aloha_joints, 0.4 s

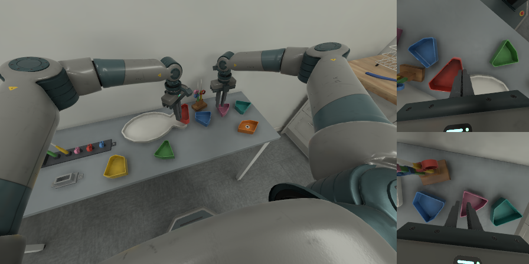R joints 93 44 -108 83 -86 75 37, 682 -349 60, 0 0 -100, 1 -100 0, 22. L joints 94 3 -104 79 -83 77 -63, 620 -81 97, -1 0 -100, -67 74 0, 2. Torso joints 688. Base. Camera 128 -26 606, 58 -19 -79, -32 -95 0
[1.646, 0.055, -1.812, 1.386, -1.448, 1.350, -1.099, 0.02, 1.620, 0.774, -1.883, 1.440, -1.505, 1.301, 0.643, 0.17, 0.688, 0.000, 0.000, 0.000]

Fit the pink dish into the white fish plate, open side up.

[1.622, 0.074, -1.829, 1.316, -1.462, 1.328, -0.994, 0.00, 1.620, 0.774, -1.883, 1.440, -1.505, 1.300, 0.643, 0.17, 0.689, 0.000, 0.000, 0.000]
